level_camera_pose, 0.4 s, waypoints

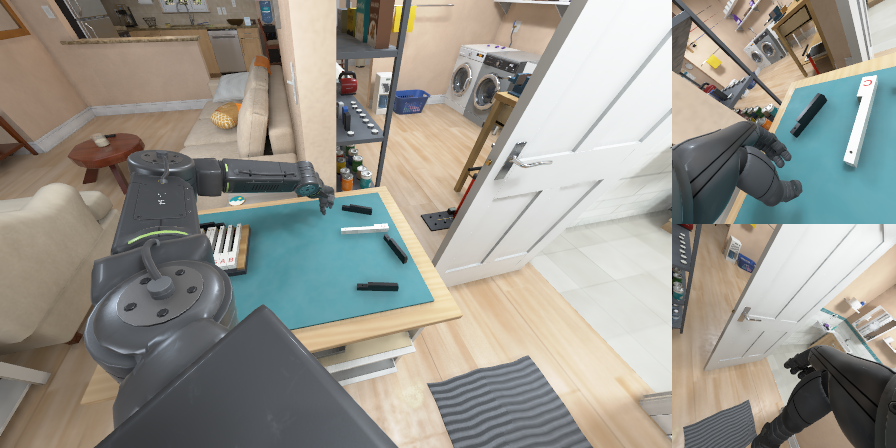R 472 19 120, 0 100 0, 67 0 74, 81, tips 13 -10 103, 18 89 104, 3 90 105, -11 90 102, -24 88 86. L -32 519 572, -1 100 -2, -44 -2 -90, 25, tips 13 -20 104, 17 -58 105, 4 -58 105, -10 -59 102, -23 -60 92. Base. Head 42 46. Camera 1432, 0 72 69, 100 0 0
R618505280500600500567500574081t500500500i500500500m500500500r500500500l500500500 L492630393499600498456498410025t500500500i500500500m500500500r500500500l500500500 B500500500 E500500

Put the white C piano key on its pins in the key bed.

R618505280500600500567500575081 L521631387500600500505500400025r500501500
